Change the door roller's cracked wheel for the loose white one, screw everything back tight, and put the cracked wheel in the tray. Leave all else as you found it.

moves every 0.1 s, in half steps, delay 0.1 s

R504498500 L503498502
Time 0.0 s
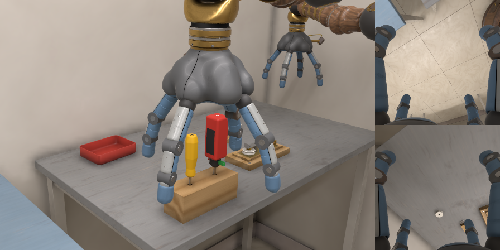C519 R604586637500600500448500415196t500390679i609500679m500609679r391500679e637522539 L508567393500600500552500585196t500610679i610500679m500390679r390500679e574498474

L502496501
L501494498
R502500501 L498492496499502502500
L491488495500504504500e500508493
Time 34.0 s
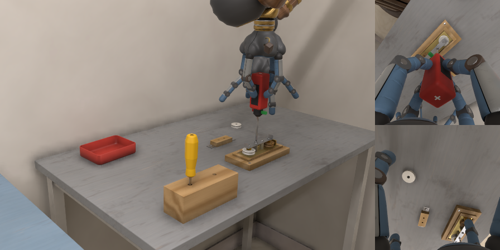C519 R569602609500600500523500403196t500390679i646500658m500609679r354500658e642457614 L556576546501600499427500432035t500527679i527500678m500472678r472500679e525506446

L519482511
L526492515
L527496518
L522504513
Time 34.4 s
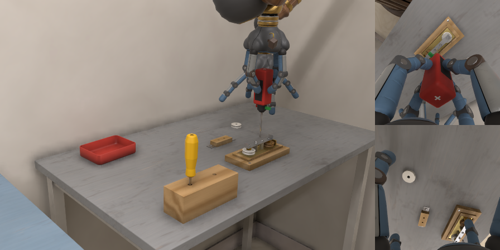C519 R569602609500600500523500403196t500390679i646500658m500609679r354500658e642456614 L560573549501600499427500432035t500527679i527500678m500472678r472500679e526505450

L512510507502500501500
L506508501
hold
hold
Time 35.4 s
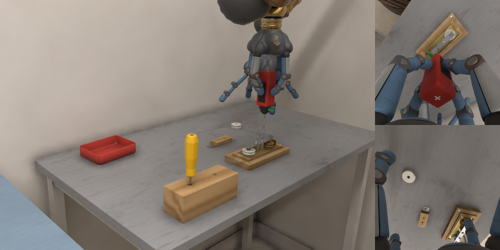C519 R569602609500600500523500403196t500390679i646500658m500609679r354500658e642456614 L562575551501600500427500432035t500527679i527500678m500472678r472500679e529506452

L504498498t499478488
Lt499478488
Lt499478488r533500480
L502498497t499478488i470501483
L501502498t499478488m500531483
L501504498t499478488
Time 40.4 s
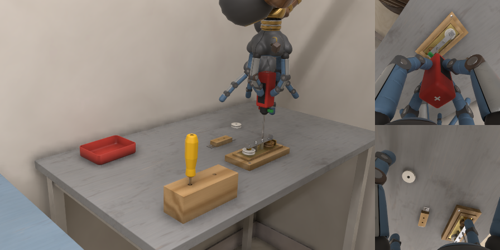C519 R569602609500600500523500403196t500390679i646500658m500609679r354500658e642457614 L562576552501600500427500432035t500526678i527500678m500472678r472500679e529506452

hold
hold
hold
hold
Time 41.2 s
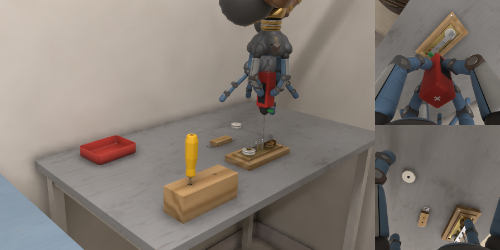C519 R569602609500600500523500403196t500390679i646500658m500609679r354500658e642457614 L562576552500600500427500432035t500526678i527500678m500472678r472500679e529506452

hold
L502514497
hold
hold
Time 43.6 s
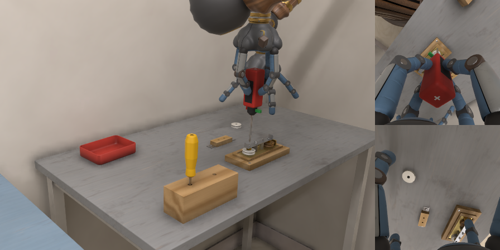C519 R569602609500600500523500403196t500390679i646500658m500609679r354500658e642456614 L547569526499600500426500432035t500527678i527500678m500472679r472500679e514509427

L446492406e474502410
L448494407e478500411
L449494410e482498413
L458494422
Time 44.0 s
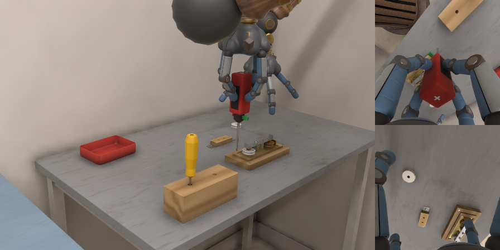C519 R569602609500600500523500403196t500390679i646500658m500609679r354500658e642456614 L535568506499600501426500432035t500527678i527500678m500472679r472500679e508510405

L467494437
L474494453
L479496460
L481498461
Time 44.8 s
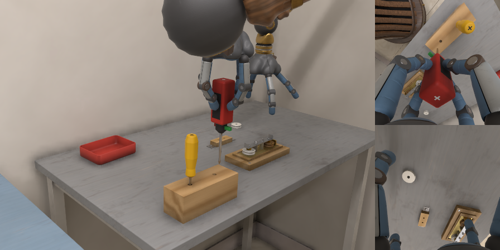C519 R569602609500600500523500403196t500390679i646500658m500609679r354500658e642457614 L522568484500600500426500432035t500527678i527500678m500472679r472500679e506510381

L489512475e500498479
L495508488
L499500495
hold
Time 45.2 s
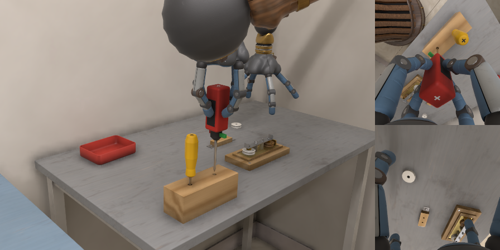C519 R569602609500600500523500403196t500390679i646500658m500609679r354500658e642457614 L519570479500600500426500432035t500527678i527500678m500472679r472500679e507511376

hold
L504508500
L504520500
L503530499
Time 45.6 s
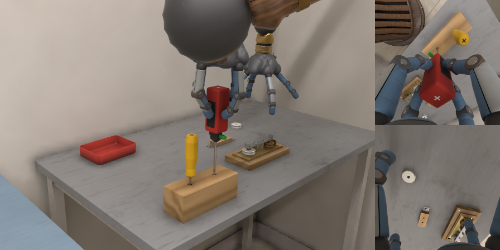C519 R569602609500600500523500403196t500390679i646500658m500609679r354500658e642457614 L519572479500600500426500432035t500527678i527500678m500472679r472500679e507511376

L501536498
L503548499
L503554499
L502546497
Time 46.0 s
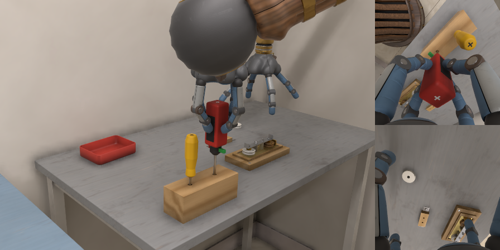C519 R569602609500600500523500403196t500390679i646500658m500609679r354500658e642457614 L519582479500600500426500432035t500527678i527500678m500472679r472500679e509515376

L502532497
L502514497
hold
hold
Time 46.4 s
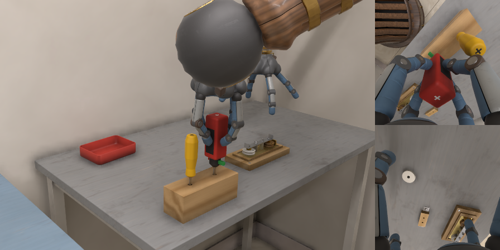C519 R569602609500600500523500403196t500390679i646500658m500609679r354500658e642457614 L519588479500600500426500432035t500527678i527500678m500472679r472500679e511519375

L503498499t500483491i477501487m500525487r525500487
Lt500494497i492500496m500509496r509500496
L502498497t500501500i501500500m500499500r499500500
Lt500501500r499500500
Lt500501500i501500500m500499500r499500500
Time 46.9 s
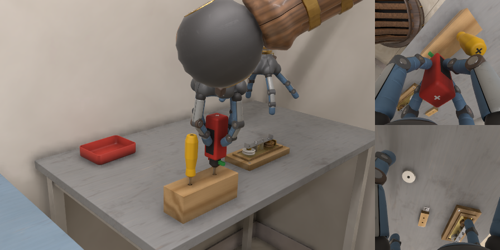C519 R569602609500600500523500403196t500390679i646500658m500609679r354500658e642457614 L519588479500600500426500432038t500528679i528500679m500470679r471500679e511519375

Lt500502499i501500499m500498499r499500499
Lt500506499i505500499m500495499r495500499
Lt500507500i507500500m500493500r493500499
Lm500496500r495500500
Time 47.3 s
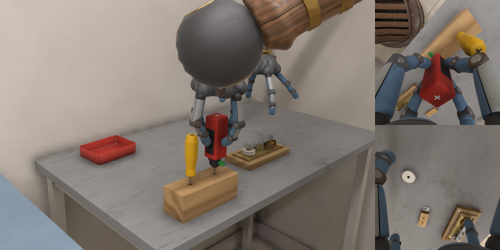C519 R569602609500600500523500403196t500390679i646500658m500609679r354500658e642457614 L519588479500600500426500432047t500533678i532500678m500466678r467500678e511519375

hold
L503496499
L503480499e493486505
L502462497
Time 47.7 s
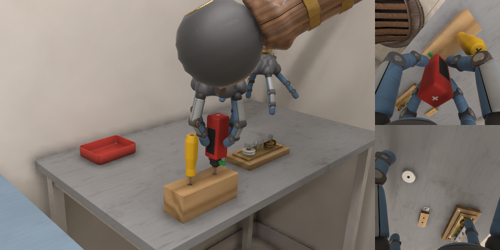C519 R569602609500600500523500403196t500390679i646500658m500609679r354500658e642457614 L519588479500600500426500432053t500536679i536500679m500464678r463500678e511519375

L502442497
L502430497
L503438499
L503458499
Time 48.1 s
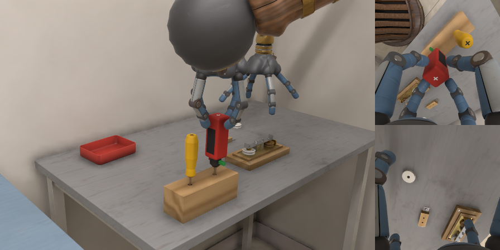C519 R569602609500600500523500403196t500390679i646500658m500609679r354500658e642457614 L519575479499600500426499432053t500536679i537500679m500464678r463500678e508514376

L501478498
hold
hold
hold
Lt500504502i506500502m500496502r494500502
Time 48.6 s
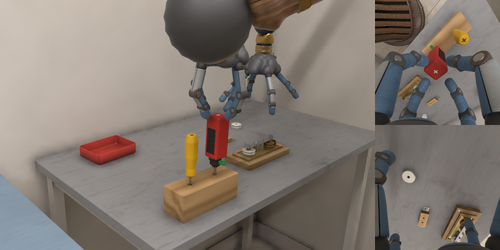C519 R569602609500600500523500403196t500390679i646500658m500609679r354500658e642457614 L519571479500600500426500432053t500537679i537500679m500464678r463500678e507511376

Lt500521506i522500506m500479506r477500506
Lt500544506i573500500m500453506r427500500
Lt500558500i595500482m500439500r406500482
Lt500547495i577500474m500449494r423500474
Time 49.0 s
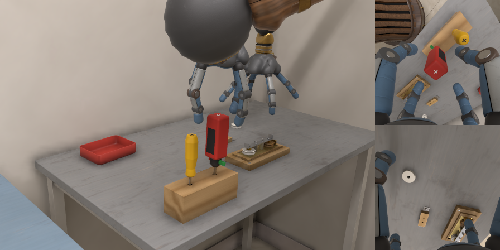C519 R569602609500600500523500403196t500390679i646500658m500609679r354500658e642457614 L519571479500600500426499432120t500571686i585500686m500431686r415500685e507511376

Lt500528494i540500477
Lt500514496r484500488
Li509500492r493500494
Li505500496
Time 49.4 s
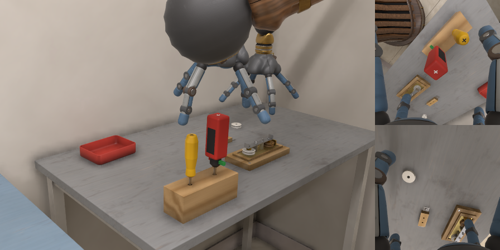C519 R569602609500600500523500403196t500390679i646500658m500609679r354500658e642457614 L519571479500600500426499432196t500610679i640500663m500392679r356500660e507511376

Lt500499500i505500496m500499500
Rt500506500m500495500 L503490502t500490500m500505500
Rt500511500m500489500 L505474507t500486500i502500498m500511500
Rt500511500m500489500 L506472522t500489500m500511500
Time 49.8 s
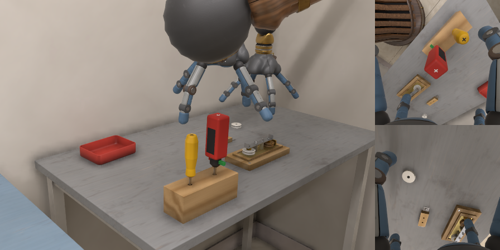C519 R569602609500600500523500403192t500394679i646500658m500606679r354500658e642457614 L519570480500600500426499432191t500605679i644500659m500394679r354500657e507511377

Rt500509500m500489500 L509484540t500492500m500511500e490484550
Rt500506500m500489500 L513502554t500495500m500511500
Rt500505500m500489500 L511516560t500495500m500511500
Rt500505500m500489500 L516528567t500494500m500510500
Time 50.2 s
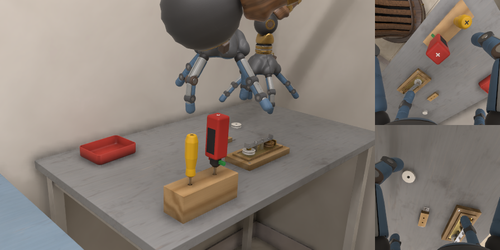C519 R569602609500600500523500403165t500406679i646500658m500591679r354500658e642457614 L521568490500600499426499432165t500594679i643500660m500410679r354500657e505509386

Rt500507500m500489500 L522536580t500493500m500504500
Rt500508500m500489500 L530540587t500492500m500503500
Rt500508500m500489500 L535544590t500501500i502500498m500505500r501500501e522508594
Rt500508500m500489500 L542546590t500495501i499500500m500517500r505500505e525508591
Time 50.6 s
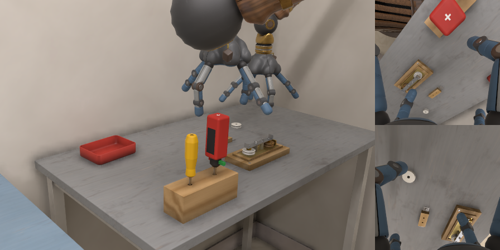C519 R569602609500600500523500403142t500415679i646500658m500577679r354500658e642457614 L526576508500600499426499432149t500585679i643500660m500416679r354500657e508511403

Rt500508500m500489500 L549544587t500499500i503500497m500500499r500501500e532512588
Rt500508500m500488500 L555544581t500495499i504500496m500501500r500500499e538514585
Rt500508500m500488500 L559544577t500499499i505500496m500492500r498500498e542514583
Rt500508500m500488500 L566546573i505500496e546514580
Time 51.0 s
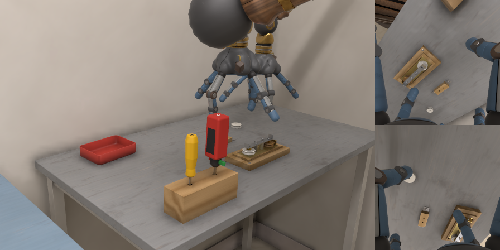C519 R569602609500600500523500403118t500426679i646500658m500563679r354500658e642456614 L536586527500600499426499432141t500582679i641500662m500422679r356500659e515513423

Rt500511500m500487500 L571546569e550514578
Rt500512500m500487500 L569540561e549512570
Rt500512500m500487500 L562536553e546512560
Rt500513500m500487500 L555538541e542512550
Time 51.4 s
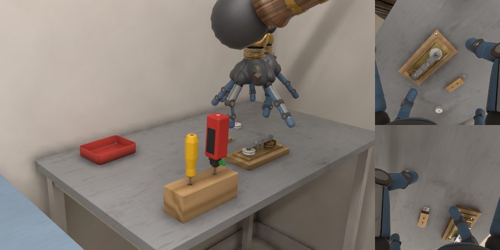C519 R569602609500600500523500403089t500439679i646500658m500548679r354500658e642456614 L550596542500600498426499432145t500582679i646500658m500418679r354500658e525516439

Rt500513499m500494499 L548546533e541516540
Rt500513499m500495499 L534548522e536516530
Rt500513500 L518542513e527514518
Rt500501499i500500501m500494498r500500501 L507528504e516510509
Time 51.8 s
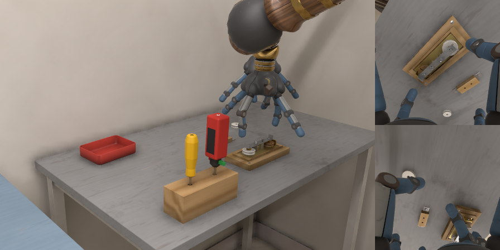C519 R569602609500600500523500403063t500456679i646500658m500538679r354500658e642457614 L559606548500600499426499432145t500582679i646500658m500418679r354500658e534519448

Rt500508497i496500504m500483494r504500504 L504514498e508506502
Rt500504500i501500500m500500501r499500500
Rt500508498i498500502m500495498r502500502
Rt500497502i502500498m500508503r498500498
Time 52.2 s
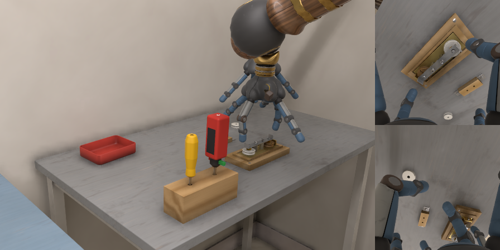C519 R569602609500600500523500403047t500464678i645500658m500530677r355500658e642456614 L559609549500600500426499432145t500582679i646500658m500418679r354500658e535521449

Rt500499501i501500499m500506502r499500499 L503504499500498500500
L501514498501498498500
L502522497
L502528497
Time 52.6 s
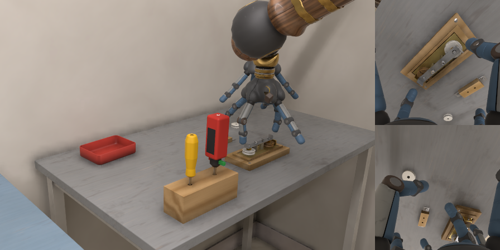C519 R569602609500600500523500403053t500463678i644500659m500536679r356500659e642457614 L559612549501600500427500432145t500582679i646500658m500418679r354500658e536521449

L501522498
L503510499
hold
L502498497
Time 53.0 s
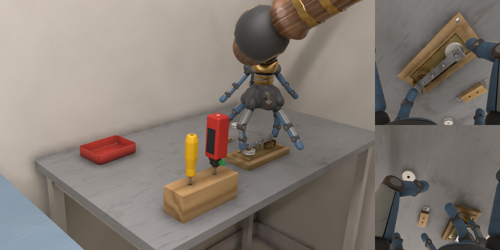C519 R569602609500600500523500403054t500463678i644500659m500536679r356500659e642457614 L559616549501600500427500432145t500582679i646500658m500418679r354500658e538523449

hold
Lt500494500m500504500
hold
Lm500504500
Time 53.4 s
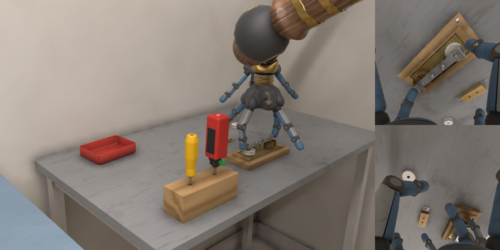C519 R569602609500600500523500403054t500463678i644500659m500536679r356500659e642457614 L559615549501600500427500432140t500579679i646500658m500420679r354500658e538523448

Lm500504500
Lm500505500
Lt500499500
Lt500497500m500505500
Lt500495500m500505500
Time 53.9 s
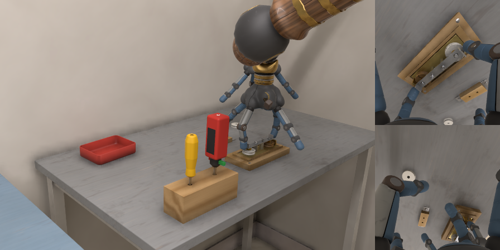C519 R569602609500600500523500403054t500463678i644500659m500536679r356500659e642457614 L559615549501600500427500432132t500576679i646500658m500425679r354500658e538523448

Lm500505500
Lt500501500m500500499
Lt500496499i499500501m500507499r502500501
Lt500490499i495500504m500515498r508500506
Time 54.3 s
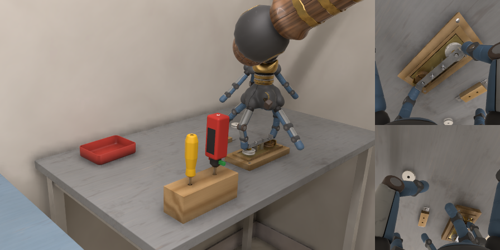C519 R569602609500600500523500403054t500463678i644500659m500536679r356500659e642457614 L559615549501600500427500432126t500574679i646500658m500428679r354500658e538523448

Lt500486499i492500507m500520498r508500506
Li492500506r508500506
Lt500485498i492500506m500521497r508500506
Li492500506r508500505
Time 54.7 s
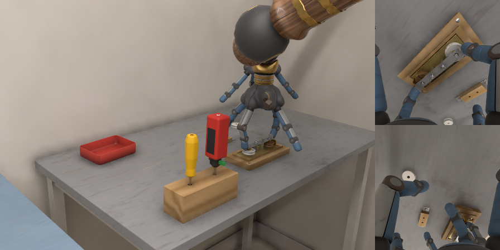C519 R569602609500600500523500403054t500463678i644500659m500536679r356500659e642457614 L559615549501600500427500432123t500572679i637500665m500430679r364500665e538523448

Li492500505r508500505
Li492500505r508500505
Li493500504r507500504
L501496498499500502500i492500504r507500504
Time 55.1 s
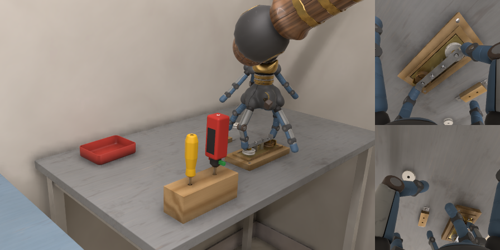C519 R569602609500600500523500403054t500463678i644500659m500536679r356500659e642457614 L559615549501600500427500432122t500571679i628500671m500430678r374500671e538523448

L503494499497500505500i493500504r507500504
L503492499496500507500i494500503r506500503
L504492498494500506500i495500502r506500503
L504494498495500504500
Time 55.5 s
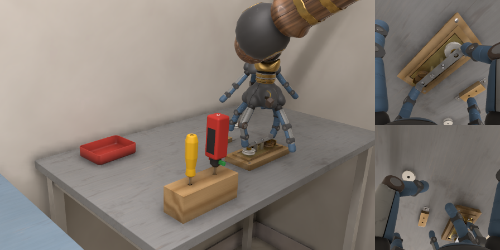C519 R569602609500600500523500403054t500463678i644500659m500536679r356500659e642457614 L559615549497600498427496432122t500571679i619500676m500430678r382500675e538522450

L503496499498500503500i497500501
L501496498498500503500
hold
L502496497499500502500
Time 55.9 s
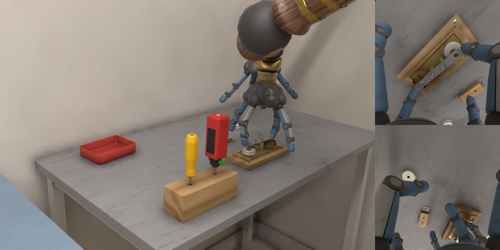C519 R569602609500600500523500403054t500463678i644500659m500536679r356500659e642457614 L559614549495600495427493432122t500571679i616500677m500430678r384500677e540521452

hold
L502496497501500498500
L502496497502500497500
L500496496505500496500
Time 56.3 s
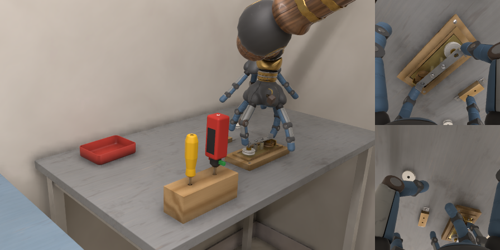C519 R569602609500600500523500403054t500463678i644500659m500536679r356500659e642457614 L560614549495600495427493432122t500571679i616500677m500430678r384500677e539521453

L499496497505500496500
hold
L503498499501500498500
L504498498503500499500
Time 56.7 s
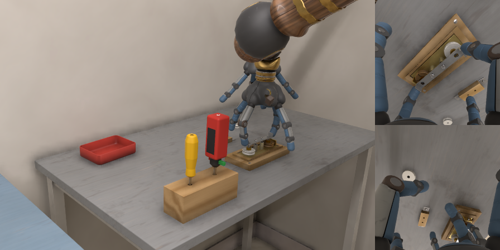C519 R569602609500600500523500403054t500463678i644500659m500536679r356500659e642457614 L559613549498600498427497432122t500571679i616500677m500430678r384500677e538522450

hold
L500496496501500498500
L500494496503500495500
hold
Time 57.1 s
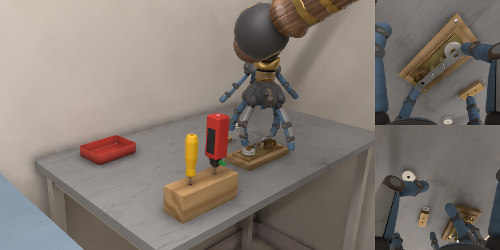C519 R569602609500600500523500403054t500463678i644500659m500536679r356500659e642457614 L559613549499600499427499432122t500571679i616500677m500430678r384500677e537522449

hold
hold
hold
L501490498
L500480496
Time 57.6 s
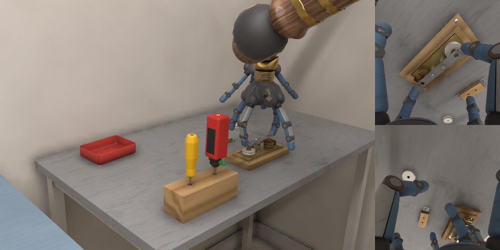C519 R569602609500600500523500403054t500463678i644500659m500536679r356500659e642457614 L559613549500600500427500432122t500571679i616500677m500430678r384500677e537523448

L494468487e484484495
R501498494 L489462480
R501500478 L483460474
R500504456 L481462468
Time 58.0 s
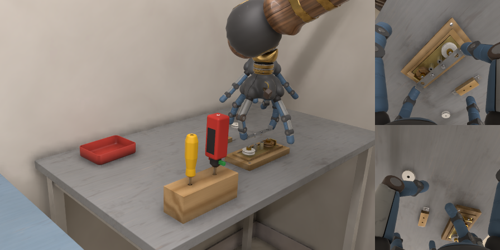C519 R569602608500600500523500403054t500463678i644500659m500536679r356500659e642457614 L557606546500600500427500432122t500571679i616500677m500430678r384500677e533521446

R501508431i502500498 L480464467
R502510409e475516506 L479468465
R504510398e464512509 L477468464
R503510395i503500497e472532509 L474466462
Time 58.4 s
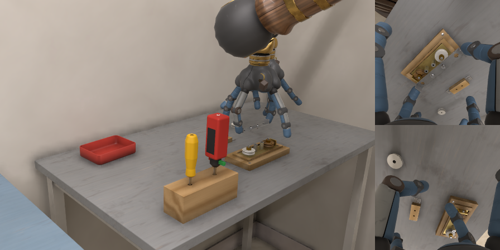C519 R568604592500600500523500403054t500463678i644500660m500536679r356500659e640460614 L552599539500600500427500432122t500571679i616500677m500430678r384500677e527520439

R503510407r498500498 L469456454
R502510422 L463448444e463482453
R501506438 L456442437e459478443
R503506448r497500497 L453440433e463478441
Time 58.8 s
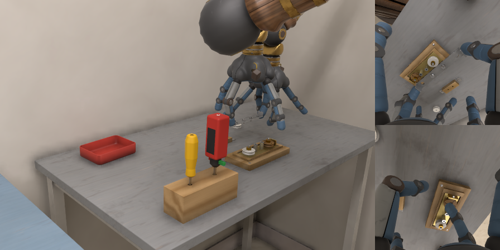C519 R568607574500600500523500403054t500463678i644500660m500537679r356500660e637468615 L544589529500600501427500432122t500571679i616500677m500430678r384500677e520517428

R502506453e472516504 L453438433e465476440
R503508455e454506508 L452438432e466474439
R503510455e464512507 L452438432
R502512457498502499500e481530501 L452438432
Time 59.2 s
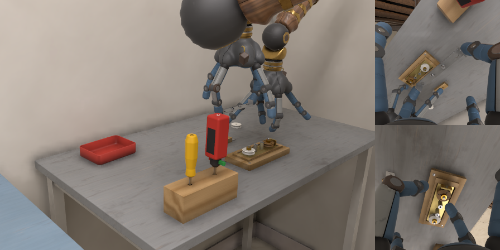C519 R569608564500600500523500403054t500463678i644500660m500537679r356500660e632472616 L534576514500600501427501432122t500571679i616500677m500430678r384500677e511512414

R502514464 L459442436
R503518471500500500500 L463448444
R504512486 L471460458
L481474473
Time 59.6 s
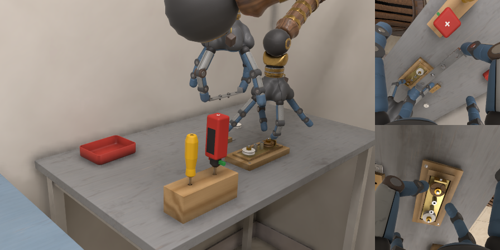C519 R569612557500600500523500403054t500463678i644500660m500537679r356500660e629479615 L524564501500600501427500432122t500571679i616500677m500430678r384500677e506508400

L492486486
R501498498 L499494495
hold
hold
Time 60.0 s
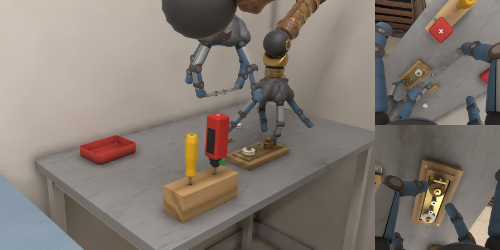C519 R569612557500600500523500403054t500463678i644500660m500537679r356500660e629480615 L522562499500600500427500432122t500571679i616500677m500430678r384500677e505506397

hold
R501512498
R501528498
R501534498
R502532497
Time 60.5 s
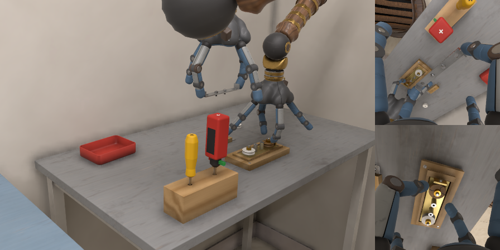C519 R568615557500600500523500403054t500463678i644500660m500537679r356500660e629483615 L522562499500600500427500432122t500571679i616500677m500430678r384500677e505506397

R504520498
hold
hold
hold
